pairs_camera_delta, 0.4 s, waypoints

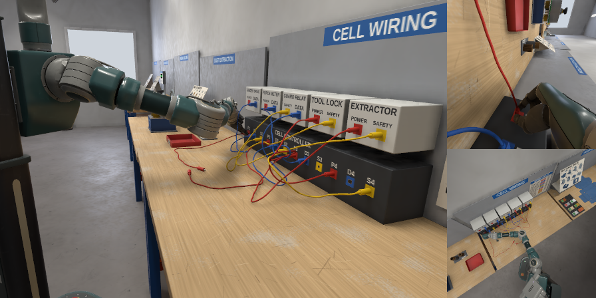R 98 -79 1350, 71 51 48, -42 -24 88, 1, tips 17 36 124, 18 58 127, 7 45 62, -10 43 55, -22 42 51. Base. Camera 339, 1 -97 -25

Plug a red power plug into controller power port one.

position x=-2 y=+0 z=-1 rotation rx=-0.1 ry=+0.1 rz=-0.1 grip=+4 thumb thumb_x=+0 thumb_y=-3 thumb_z=-1 index index_x=-2 index_y=+4 index_z=-1 middle middle_x=+0 middle_y=+0 middle_z=+1 ring ring_x=+0 ring_y=+0 ring_z=+0 little little_x=+0 little_y=+0 little_z=+0 | base forward=+0 left=+0 turn_left=+0.0
